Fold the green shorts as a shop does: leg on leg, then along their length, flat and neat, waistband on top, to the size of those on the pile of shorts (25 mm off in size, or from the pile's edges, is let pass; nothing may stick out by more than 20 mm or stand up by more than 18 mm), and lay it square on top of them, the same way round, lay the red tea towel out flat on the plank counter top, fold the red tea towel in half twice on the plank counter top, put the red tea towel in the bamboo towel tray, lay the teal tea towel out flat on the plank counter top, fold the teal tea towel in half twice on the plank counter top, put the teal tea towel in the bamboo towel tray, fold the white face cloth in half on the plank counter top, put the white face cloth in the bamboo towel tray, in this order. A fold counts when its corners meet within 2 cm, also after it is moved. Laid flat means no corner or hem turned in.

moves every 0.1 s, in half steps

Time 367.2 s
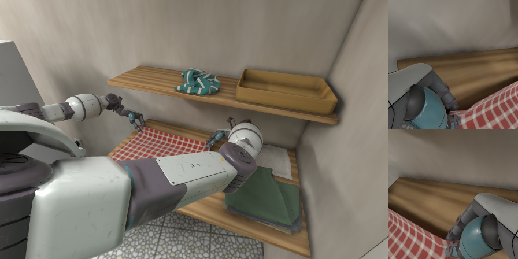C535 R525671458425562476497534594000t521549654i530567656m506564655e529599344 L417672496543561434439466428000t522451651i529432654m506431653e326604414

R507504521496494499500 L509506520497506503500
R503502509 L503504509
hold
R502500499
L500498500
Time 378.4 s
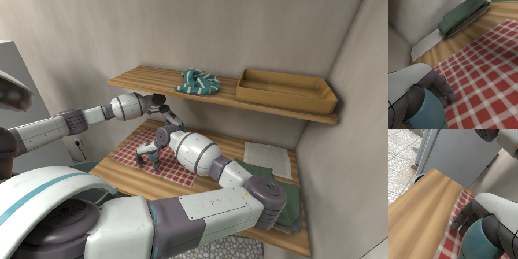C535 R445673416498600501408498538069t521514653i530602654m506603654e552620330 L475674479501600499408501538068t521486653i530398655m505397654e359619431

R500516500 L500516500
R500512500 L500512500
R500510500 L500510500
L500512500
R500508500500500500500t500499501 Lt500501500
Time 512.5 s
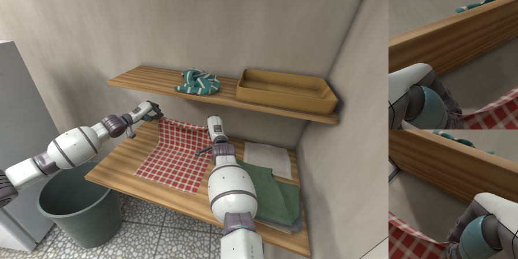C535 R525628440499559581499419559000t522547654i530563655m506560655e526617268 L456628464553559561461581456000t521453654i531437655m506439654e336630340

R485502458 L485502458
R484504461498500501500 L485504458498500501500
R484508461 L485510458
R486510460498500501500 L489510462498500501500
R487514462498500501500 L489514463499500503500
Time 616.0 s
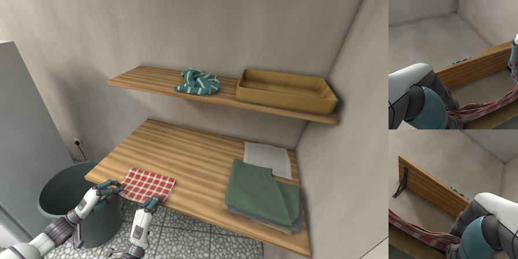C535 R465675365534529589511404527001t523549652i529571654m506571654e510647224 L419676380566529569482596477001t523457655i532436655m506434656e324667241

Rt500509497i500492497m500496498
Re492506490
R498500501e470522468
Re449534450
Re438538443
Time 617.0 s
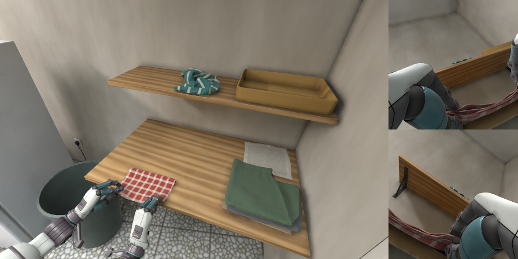C535 R465675365534529589510404527001t523549652i530571654m506571654e486659205 L419676380566529569482596477001t523457655i532436655m506434656e324667241

Re414524466
Re414522471
Re416518477
Re415516481
R501500502e417512487
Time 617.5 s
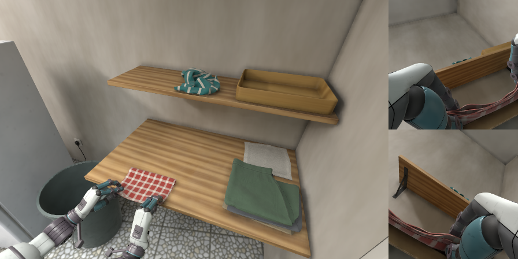C535 R465675365534529589510404527001t523549652i530571654m506571654e464665198 L419676380566529569482596477001t523457655i532436655m506434656e324666241

Re418510490
Re424508495
R500500500e425506497
Re442504499
hold
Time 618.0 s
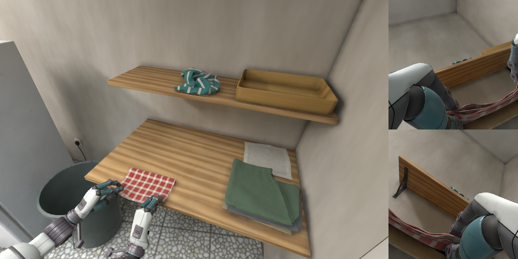C535 R465675364534529589510404527001t523549652i530571654m506571654e445666196 L419676380566529569482596477001t523457655i532436655m506434656e324667241

hold
hold
hold
R505496507498500501500 L505494507500500500500
R508490512496498501500 L508488512498498501500
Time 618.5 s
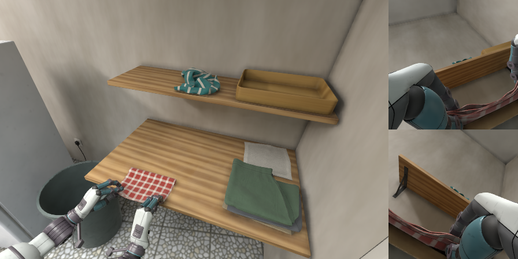C535 R465674365534530589511405528001t523549652i530571654m506571654e444667197 L419675380566530569481595476002t523457655i531436655m506434655e324667241

R513482519494496502500 L513480519494496502500
R517478524492494503500 L521472524494496502500t500477493i498512495
R523472530491494503500 L528464531494494502500
R526472533489494504500 L532460537494494500500
R529472534489494504500 L536458543496494499500i499505498
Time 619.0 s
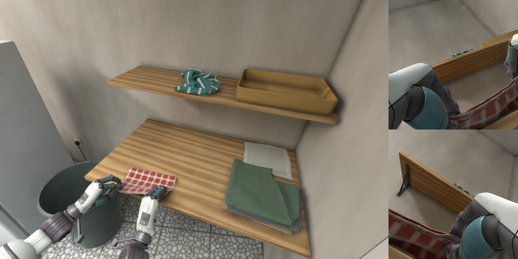C535 R470667372529537588511407536001t523549652i530571654m506571654e443667201 L421670382560541569479591465009t520474657i530448651m506440653e322666242

R531474536488492502500 L539458546497494499500
R533474535490492501500 L544458548501492497500t503457491m500501500
R533474533491492503500 L546462546503492497500
R532474531492492503500 L533476520497492499500t505483495
R528466526494492500500 L525466510497492499500t505483495m500503499
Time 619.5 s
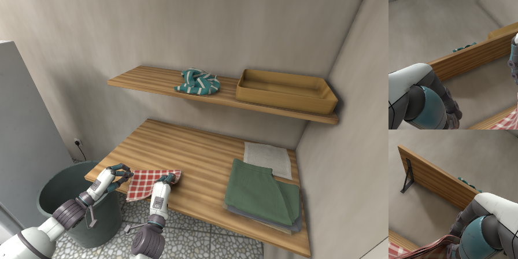C535 R478661381522545587510411544001t523549652i530571654m506571654e444668209 L431661390555544571481589459000t518451654i530441654m506438654e330668249

R528466526494492500500 L524464508496492499500
R531468529492492503500 L526468514494492500500
R532466531492492503500 L527468518494492500500t504498500i500495501m500497501
R530466530492492501500 L527466518492492501500
R527464529492494501500 L527462518492494501500i500496501
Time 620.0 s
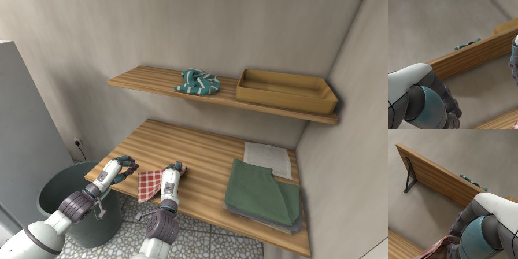C535 R485652388515551585507414551001t523549652i530571654m506571654e447668220 L438653394550549571484587453000t519451654i530437654m506436655e339668252

R528460531492496501500 L526462520490496501500t503497499i500499500m499500500
R526462531490496501500 L525462523490496501500m500501500
R526460531490496501500 L525462523490496501500t502497499e513496549
R526460527490498501500e510492554 L524460521490496501500e514496546
R525458523490498501500e530492543 L523458517490496501500e516496545
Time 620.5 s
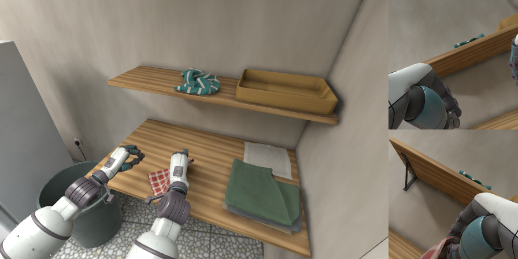C535 R492643395512558580507419558001t523549652i530571654m506571654e447667234 L444643400547556568484582444000t519450653i530436655m506436655e343668263

R522458514490498501500e541492532 L520458510490496501500e515496537
R520454508490498501500e545492525 L518454504492498501500e513496536
R516452503492498501500e547492520 L516452498492498501500e500494542
R515452501492498501500e551490518 L515452499492498501500e488492555
R515452501492498501500e557488516 L513450500492498501500e480488564
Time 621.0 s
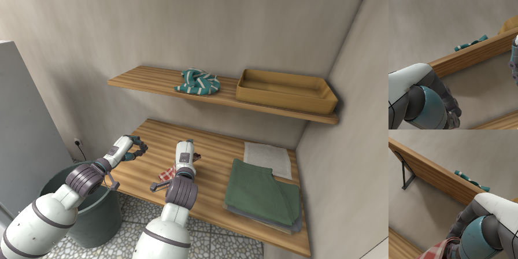C535 R496631397510565575507424565001t523549652i530571654m506571654e459665241 L448632400545561565485577438000t519450653i530436655m506436655e344666274

R513450502492498501500e563484516 L513450500492500501500e478484569
R513448500492498501500e569482514 L514450497492500501500e479482573
R515448499492500501500e573480515 L514448497492500501500e481478574
R512452498492500501500e570478514 L510450499492500501500e481476574
R510456499494498500500 L508454499494500500500e482474570
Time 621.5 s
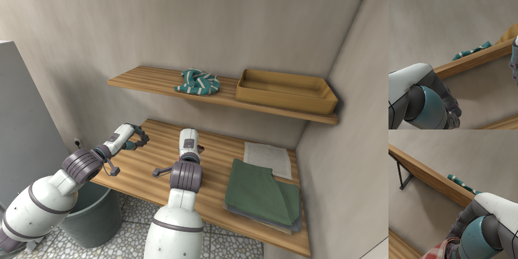C535 R499620396509570571507429570001t523549652i530571654m506571654e476660245 L451620400544566561485573433000t519450653i530436655m506436655e340662292

R506466500496498499500 L508466499494500500500e484478558
R504474499 L506474498e490482544
R502486499498500501500 L502488499e493490524
Le497496510
L500500500500500500500
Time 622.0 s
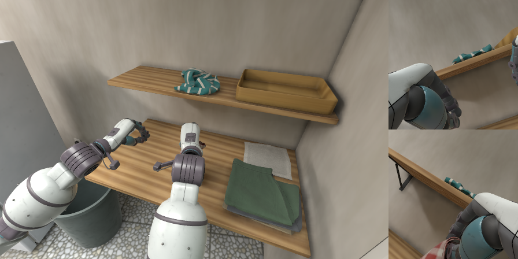C535 R500614396508572569506430572001t523549652i530571654m506571654e480658248 L452615399544567559485571431000t519450653i530436655m506436655e337658301

hold
hold
hold
hold
hold
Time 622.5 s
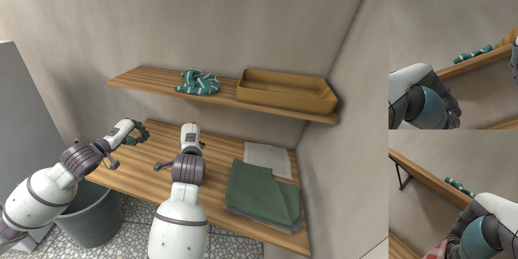C535 R500614396508572569506430572001t523549652i530571654m506571654e480658248 L452615399544567559485571431000t519450653i530436655m506436655e337658301

hold
hold
hold
hold
hold
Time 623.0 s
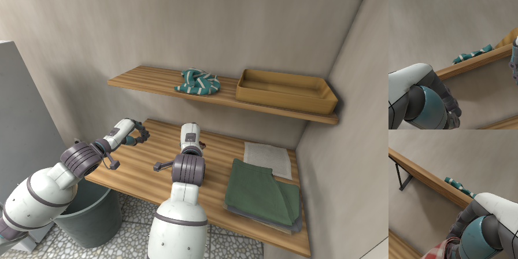C535 R500614396508572569506430572001t523549652i530571654m506571654e480658248 L452615399544567559485571431000t519450653i530436655m506436655e337658301

hold
hold
hold
hold
hold
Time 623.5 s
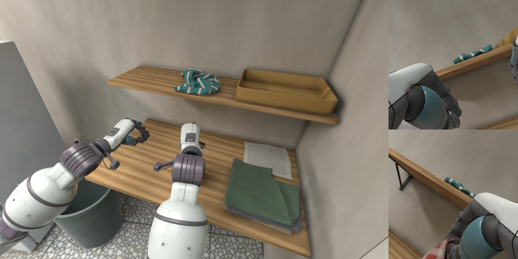C535 R500614396508572569506430572001t523549652i530571654m506571654e480658248 L452615399544567559485571431000t519450653i530436655m506436655e337658301

hold
Lt502498499
hold
Lt502497499
Lt502496499m500501499
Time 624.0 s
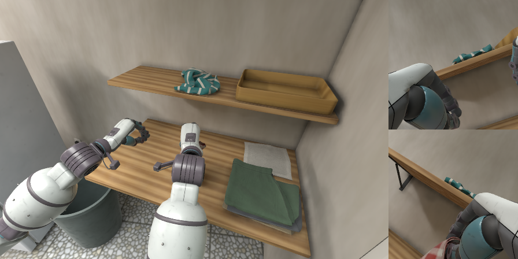C535 R500614396508572569506430572001t523549652i530571654m506571654e480658248 L452615399544567559485571431000t519450653i530436655m506436655e337658301

hold
hold
hold
hold
hold
